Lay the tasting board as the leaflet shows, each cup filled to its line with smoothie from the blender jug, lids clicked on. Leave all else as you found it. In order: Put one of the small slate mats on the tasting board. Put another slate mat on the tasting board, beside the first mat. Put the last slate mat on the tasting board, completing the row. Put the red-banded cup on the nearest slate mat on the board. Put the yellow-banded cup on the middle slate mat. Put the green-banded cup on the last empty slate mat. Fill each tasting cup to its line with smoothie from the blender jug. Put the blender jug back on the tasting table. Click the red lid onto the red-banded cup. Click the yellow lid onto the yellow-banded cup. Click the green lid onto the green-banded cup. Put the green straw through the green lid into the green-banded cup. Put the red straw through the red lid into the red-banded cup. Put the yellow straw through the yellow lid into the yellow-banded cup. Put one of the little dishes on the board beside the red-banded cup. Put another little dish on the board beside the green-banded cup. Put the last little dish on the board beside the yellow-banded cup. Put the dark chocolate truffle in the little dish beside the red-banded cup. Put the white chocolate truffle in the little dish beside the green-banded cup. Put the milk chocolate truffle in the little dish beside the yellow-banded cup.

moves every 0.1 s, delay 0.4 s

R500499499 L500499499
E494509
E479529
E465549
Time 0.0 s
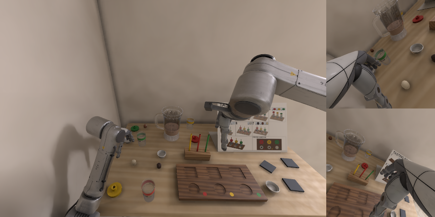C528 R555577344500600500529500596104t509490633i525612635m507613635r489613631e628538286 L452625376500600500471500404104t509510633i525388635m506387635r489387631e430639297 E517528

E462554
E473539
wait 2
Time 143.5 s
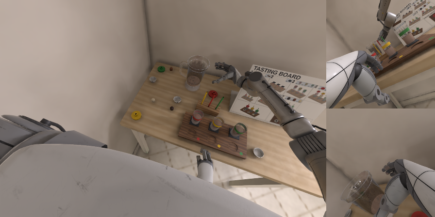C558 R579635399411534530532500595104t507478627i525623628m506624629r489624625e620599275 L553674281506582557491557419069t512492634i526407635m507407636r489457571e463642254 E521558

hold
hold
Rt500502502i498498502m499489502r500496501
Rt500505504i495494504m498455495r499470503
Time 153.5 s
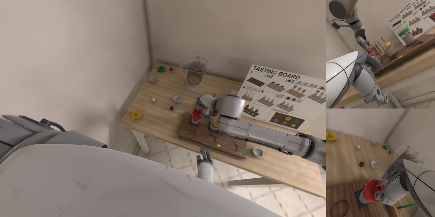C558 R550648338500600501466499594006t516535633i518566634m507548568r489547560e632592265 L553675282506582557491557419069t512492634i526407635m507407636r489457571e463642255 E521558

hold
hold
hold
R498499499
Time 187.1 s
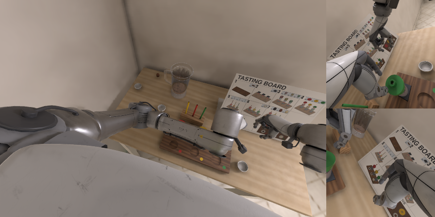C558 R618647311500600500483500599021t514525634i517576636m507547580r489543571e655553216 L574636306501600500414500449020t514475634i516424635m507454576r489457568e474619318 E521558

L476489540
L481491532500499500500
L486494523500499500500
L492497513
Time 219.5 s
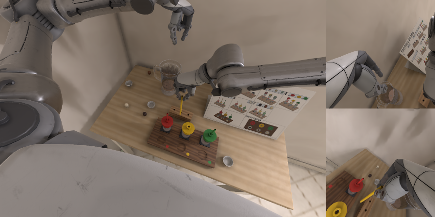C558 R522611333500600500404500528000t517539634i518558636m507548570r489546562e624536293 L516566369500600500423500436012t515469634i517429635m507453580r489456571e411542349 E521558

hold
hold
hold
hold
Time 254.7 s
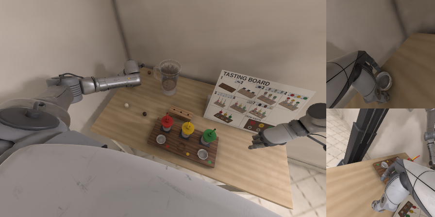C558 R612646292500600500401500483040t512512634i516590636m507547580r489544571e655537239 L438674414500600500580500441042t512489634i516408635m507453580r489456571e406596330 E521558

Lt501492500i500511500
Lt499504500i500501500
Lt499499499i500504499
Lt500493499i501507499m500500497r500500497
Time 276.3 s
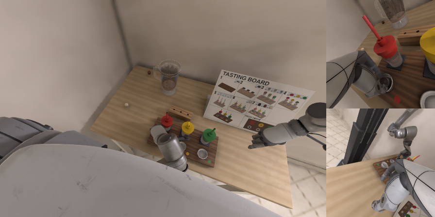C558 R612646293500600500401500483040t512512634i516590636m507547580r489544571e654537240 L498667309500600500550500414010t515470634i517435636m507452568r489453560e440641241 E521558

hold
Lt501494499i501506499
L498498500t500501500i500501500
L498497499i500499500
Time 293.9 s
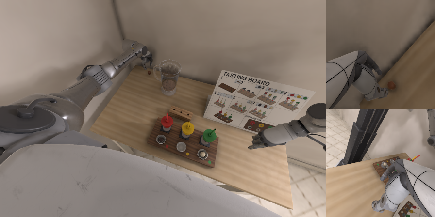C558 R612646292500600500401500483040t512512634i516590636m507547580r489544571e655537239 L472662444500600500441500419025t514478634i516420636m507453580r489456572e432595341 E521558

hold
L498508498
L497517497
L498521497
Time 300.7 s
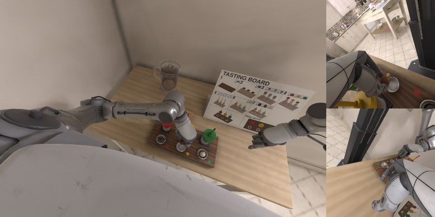C558 R612646292500600500401500483040t512512634i516590636m507547580r489544571e655537239 L526656299499600500435500576010t515468634i517434636m507451568r489454560e427619320 E521558

hold
hold
L498500500
L497500500
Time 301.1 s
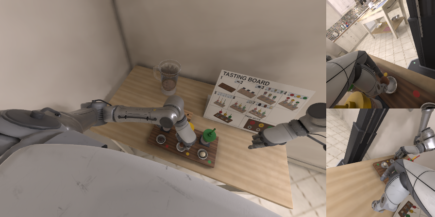C558 R612646292500600500401500483040t512512634i516590636m507547580r489544571e655537239 L526659298500600500435500576010t515468634i517434636m507451568r489454560e427620318 E521558

hold
hold
hold
hold
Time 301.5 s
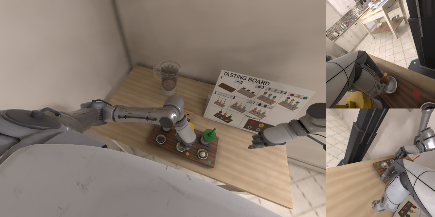C558 R612646292500600500401500483040t512512634i516590636m507547580r489544571e654537239 L526659298500600500435500576010t515468634i517434636m507451568r489454560e426620318 E521558

hold
L500507499
L500515498
L500517498
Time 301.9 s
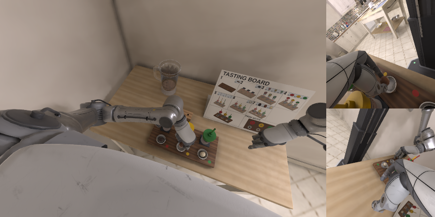C558 R612646292500600500401500483040t512512634i516590636m507547580r489544571e655537239 L526660298500600500435500576010t515468634i517434636m507451568r489454560e426620318 E521558

L499514499
L499509499
hold
hold
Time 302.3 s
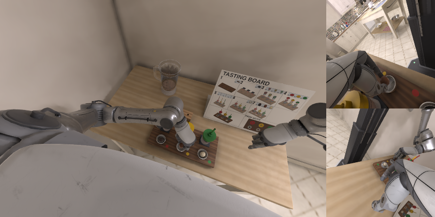C558 R612646292500600500401500483040t512512634i516590636m507547580r489544571e655537239 L526663298500600500435500576010t515468634i517434636m507451568r489454560e426621317 E521558

hold
hold
hold
L499498500t501494499i500505499
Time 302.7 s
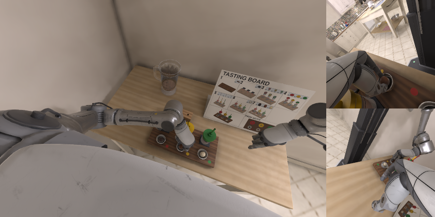C558 R612646292500600500401500483040t512512634i516590636m507547580r489544571e655537239 L526667298500600500435500576010t515468634i517434636m507451568r489454560e426622315 E521558

L499497500t500499500i500501500
Lt500501500i500499500
L498498499
L498498499t500501500
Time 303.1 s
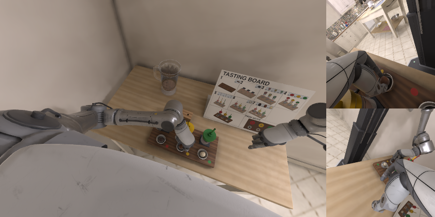C558 R612646292500600500401500483040t512512634i516590636m507547580r489544571e655537239 L527667297500600500435500576010t515468634i517434636m507451568r489454560e426622315 E521558

L499497499t500501500i500499500
L499488500t499505499i500495499m500500501r500500501
L498477500t499506499i500492499m500499504r500502505
L497463504t499504500i499494500m500501507r500501506e503490514
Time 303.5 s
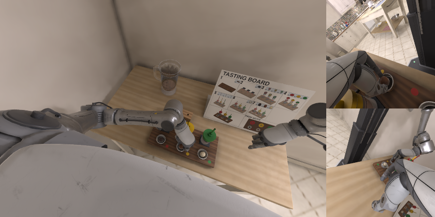C558 R612646292500600500401500483040t512512634i516590636m507547580r489544571e655537239 L526666298500600500435500576012t515470634i517432636m507451568r489454560e426622316 E521558

L496453510t500500501m499500506r500501506e503484520
L493450518t500499500m499501506r500501506e501477526
L490451526t500499500m500500502e498472528
L488454532m500500502
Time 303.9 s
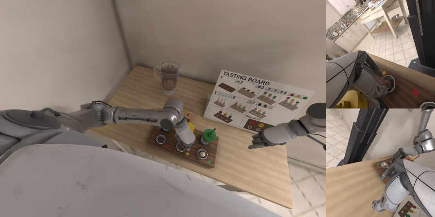C558 R612646292500600500401500483040t512512634i516590636m507547580r489544571e655537239 L526661298500600500435500576019t515474634i517427635m507451570r489455562e426620317 E521558

L487456535m500500502
L486459538m500501503r500500501
L486460539m500500502
L486461540
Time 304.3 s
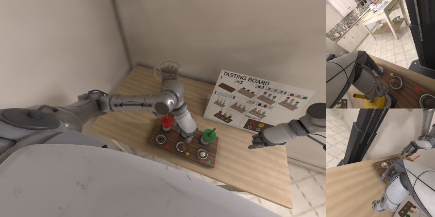C558 R612646292500600500401500483040t512512634i516590636m507547580r489544571e654537240 L524641305500600501435500576020t514474634i516423636m507452577r489456570e426612327 E521558

L486462540m500500501
L486462541
L485462541e497472514
L485467540
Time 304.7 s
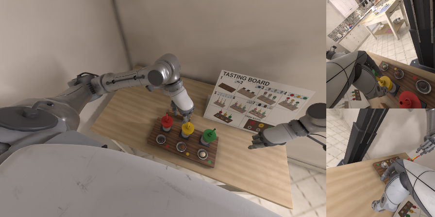C558 R612646292500600500401500483040t512512634i516590636m507547580r489544571e655537239 L519624320500600500435500576020t514475634i516423636m507453579r489456571e421598337 E521558

L486474538
L489490529
L493505518
L496508508
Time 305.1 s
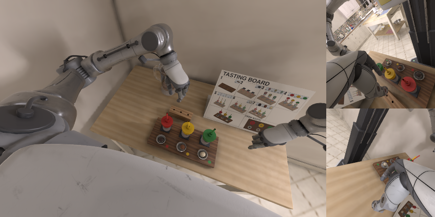C558 R612646292500600500401500483040t512512634i516590636m507547580r489544571e655537239 L513608338500600500435500576020t514475634i516424636m507453580r489456572e418585343 E521558

hold
hold
hold
hold
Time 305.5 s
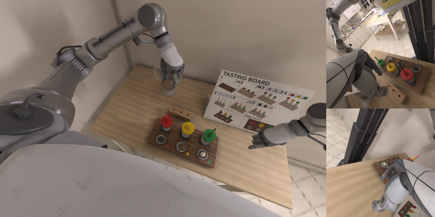C558 R612646292500600500401500483040t512512634i516590636m507547580r489544571e655537239 L509603350500600500435500576020t514475634i516424636m507453580r489456572e417579345 E521558

L499500499
hold
hold
hold
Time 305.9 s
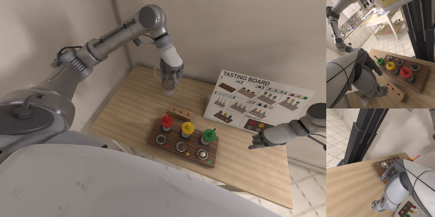C558 R612646292500600500401500483040t512512634i516590636m507547580r489544571e655537239 L508604351500600500435500576020t514475634i516424636m507453580r489456572e417580345 E521558

hold
hold
hold
hold
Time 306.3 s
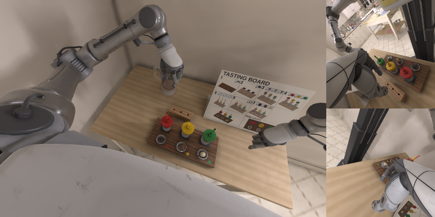C558 R612646292500600500401500483040t512512634i516590636m507547580r489544571e655537239 L508604351500600500435500576020t514475634i516424636m507453580r489456572e417580345 E521558

hold
hold
hold
hold
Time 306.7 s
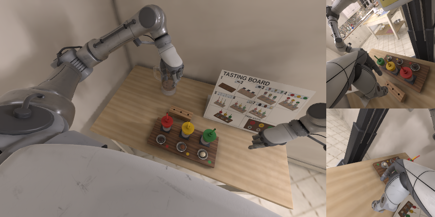C558 R612646292500600500401500483040t512512634i516590636m507547580r489544571e655537239 L508604351500600500435500576020t514475634i516424636m507453580r489456572e417580345 E521558

hold
hold
hold
hold
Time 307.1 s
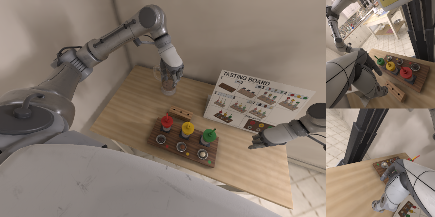C558 R612646292500600500401500483040t512512634i516590636m507547580r489544571e655537239 L508604351500600500435500576020t514475634i516424636m507453580r489456572e417580345 E521558

done
